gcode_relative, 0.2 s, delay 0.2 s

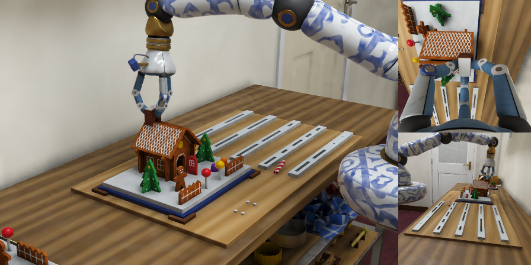R 682 -32 962, 2 17 -99, 60 -79 -12, 20, tips 0 -19 146, 18 9 145, -13 8 145. Camera 314 1274 1397, 18 -92 -34, -98 -20 1

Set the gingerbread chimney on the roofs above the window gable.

G91 G1 X0.0 Y0.0 Z0.0 A0.0 B0.0 C0.0 S28.9
M100 (thumb) 0.0 -3.8 0.3
M100 (index) 3.7 1.2 0.3
M100 (middle) -4.0 2.2 0.5
